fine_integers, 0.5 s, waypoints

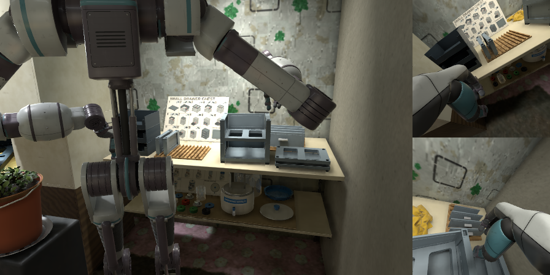R 414 -669 1021, 5 -3 -100, 54 -84 5, 42, tips 22 27 153, 29 90 155, 6 89 155. L 356 97 821, 1 -1 -100, -94 35 -1, 26, tips 21 -35 153, 30 -81 155, 6 -81 155. Base. Camera -930 -115 1253, 95 -15 -27, -16 -99 -3
41379,-66905,102056,29768,8719,676,4210,2154,2684,15327,2947,8955,15481,573,8913,15465,35618,9719,82061,17915,-25759,225,2613,2075,-3480,15276,3024,-8136,15493,624,-8131,15477,0,0,0

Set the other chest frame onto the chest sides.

34341,-73766,94819,31244,-143,72,4223,2165,2666,15330,2946,8961,15478,572,8895,15468,35564,9652,81963,17755,-25826,241,2593,2082,-3559,15290,2923,-8010,15396,625,-8126,15481,-20,-6,8
